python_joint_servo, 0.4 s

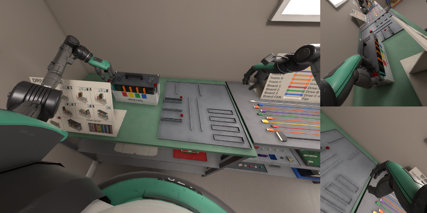R joints 51 38 -28 83 49 -79 3, 610 -274 235, 0 -1 -100, 96 27 -1, 28, tips 15 25 124, 24 68 125, 7 68 125, -10 40 66, -21 39 60. L joints 53 48 -16 47 80 -98 -84, 514 476 182, 1 0 -100, -38 93 0, 9, tips 16 -33 124, 24 -57 126, 5 -57 125, -10 -42 56, -22 -42 51. Torso joints 368. Base. Head 17 49. Camera 87 22 572, 61 19 -77, 28 -96 -1
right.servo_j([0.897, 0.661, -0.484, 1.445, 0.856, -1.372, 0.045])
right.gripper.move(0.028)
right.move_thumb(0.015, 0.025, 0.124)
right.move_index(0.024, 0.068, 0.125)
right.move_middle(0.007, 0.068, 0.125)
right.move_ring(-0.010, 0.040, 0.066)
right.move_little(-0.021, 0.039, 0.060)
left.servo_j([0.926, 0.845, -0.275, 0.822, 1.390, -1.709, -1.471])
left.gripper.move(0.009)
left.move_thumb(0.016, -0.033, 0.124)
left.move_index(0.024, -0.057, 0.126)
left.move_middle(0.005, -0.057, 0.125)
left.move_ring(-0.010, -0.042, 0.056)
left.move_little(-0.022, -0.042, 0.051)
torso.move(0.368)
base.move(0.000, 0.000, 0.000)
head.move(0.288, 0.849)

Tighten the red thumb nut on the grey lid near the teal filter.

right.move_index(0.024, 0.067, 0.125)
right.move_middle(0.007, 0.068, 0.126)
right.move_little(-0.021, 0.039, 0.059)
left.servo_j([0.923, 0.845, -0.277, 0.829, 1.384, -1.708, -1.466])
left.gripper.move(0.000)
left.move_thumb(0.013, -0.041, 0.122)
left.move_index(0.023, -0.054, 0.124)
left.move_middle(0.006, -0.055, 0.124)
left.move_little(-0.021, -0.042, 0.051)
head.move(0.287, 0.847)
